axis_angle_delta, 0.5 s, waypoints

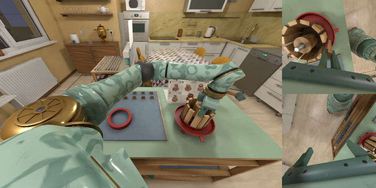R 390 -271 378, 0 0 -100, 0 100 0, 110. L 541 99 198, 0 0 -100, -95 -31 0, 11. Base. Head 50 40. Camera 133 65 564, 49 59 -64, 76 -64 0

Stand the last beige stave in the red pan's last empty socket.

right position: 0.0 0.0 0.0; rotation: -0.33 0.94 -0.07 0.1
left position: 1.8 0.7 -2.3; rotation: 0.06 0.04 1.00 0.8; gripper: 0.0
base: 0.0 0.0 0.0
